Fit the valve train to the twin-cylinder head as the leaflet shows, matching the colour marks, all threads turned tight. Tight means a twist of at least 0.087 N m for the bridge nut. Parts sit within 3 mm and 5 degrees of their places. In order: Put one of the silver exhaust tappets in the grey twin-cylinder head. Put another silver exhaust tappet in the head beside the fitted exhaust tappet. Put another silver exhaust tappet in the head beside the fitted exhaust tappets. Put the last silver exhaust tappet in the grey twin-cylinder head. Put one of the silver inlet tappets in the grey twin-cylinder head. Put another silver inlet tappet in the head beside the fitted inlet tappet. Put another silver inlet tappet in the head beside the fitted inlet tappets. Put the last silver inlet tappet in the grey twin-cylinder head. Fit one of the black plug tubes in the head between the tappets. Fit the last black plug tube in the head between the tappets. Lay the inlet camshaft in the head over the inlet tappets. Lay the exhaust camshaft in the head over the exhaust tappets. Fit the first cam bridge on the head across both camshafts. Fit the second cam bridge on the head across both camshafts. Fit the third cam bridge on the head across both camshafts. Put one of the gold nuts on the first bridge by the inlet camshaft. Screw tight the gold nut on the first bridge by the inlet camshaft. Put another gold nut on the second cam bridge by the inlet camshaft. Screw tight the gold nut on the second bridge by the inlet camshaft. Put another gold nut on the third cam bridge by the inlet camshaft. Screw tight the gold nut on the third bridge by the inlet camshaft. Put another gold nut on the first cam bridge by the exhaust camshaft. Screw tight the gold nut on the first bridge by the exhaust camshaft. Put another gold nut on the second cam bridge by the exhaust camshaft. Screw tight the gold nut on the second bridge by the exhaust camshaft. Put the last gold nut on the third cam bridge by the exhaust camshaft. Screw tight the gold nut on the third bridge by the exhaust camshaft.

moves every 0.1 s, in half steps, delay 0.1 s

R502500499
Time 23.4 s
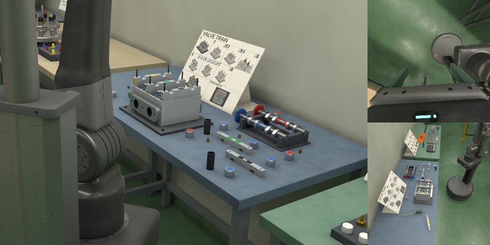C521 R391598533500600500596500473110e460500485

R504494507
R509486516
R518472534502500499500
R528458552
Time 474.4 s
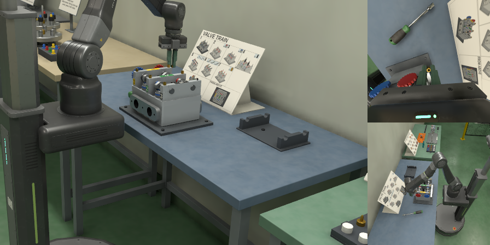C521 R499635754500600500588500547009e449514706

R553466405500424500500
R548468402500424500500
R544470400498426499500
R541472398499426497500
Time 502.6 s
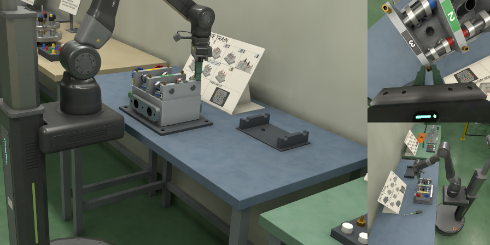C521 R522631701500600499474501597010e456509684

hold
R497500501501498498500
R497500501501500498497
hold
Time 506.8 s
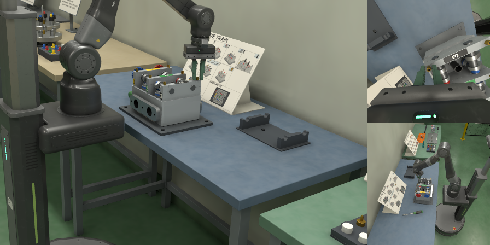C521 R522632701500600500406500466017e456509684

R498500499500390500500
R498500499500388500500
R498498499500388500500
R497498501500390500500
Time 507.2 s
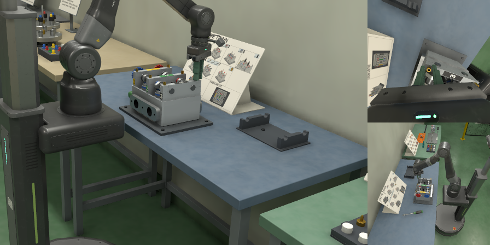C521 R522632701500600500461500408017e456509684

R499498502500390500500
R498500499500388500500
R498500499500388500500
R498498499500390500500
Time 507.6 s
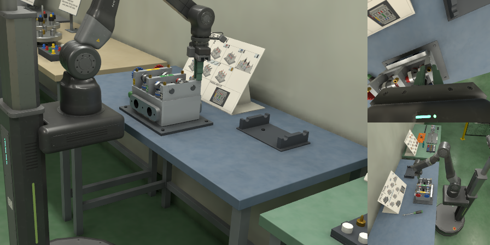C521 R522632701500600500542500409017e456509684

R498498499500390500500
R498498499500388500500
R498500499500388500500
R497500501501390498500
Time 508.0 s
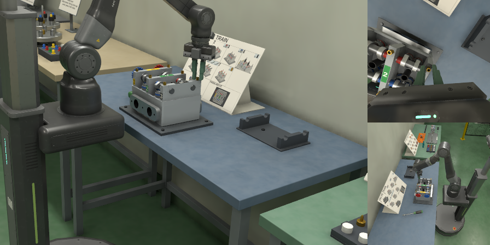C521 R522631701500600500595500470017e456509684

R497498501501390498500
R498498499500390500500
R498498499500388500500
R498500499500388500500
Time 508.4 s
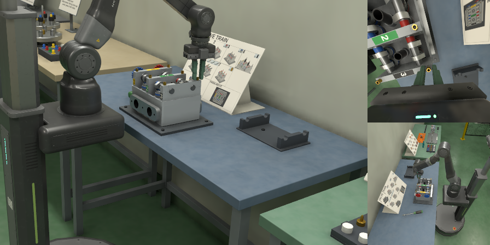C521 R522631701500600500587500550017e456509684

R498498499501390498500
R498498499501390498500
R498498499500392500490
R498500499500406500500
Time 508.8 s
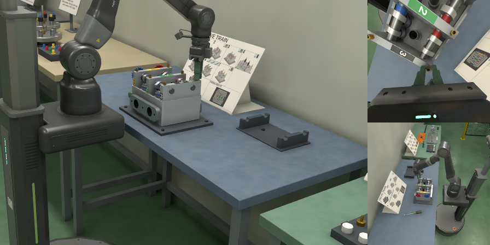C521 R522631701500600500512500599017e456509684

R497500501500428500500
R497498501500460500500
R497498501
hold
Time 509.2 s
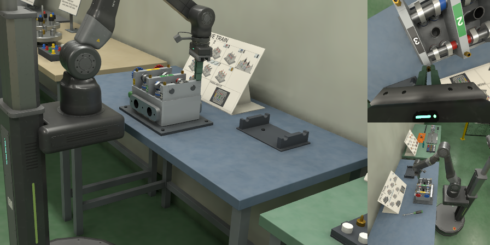C521 R522632701499600500469500595010e457510684

R497498501500500500497
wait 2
R497498501501548498500
R497498501501594498500
R497498501500612500500
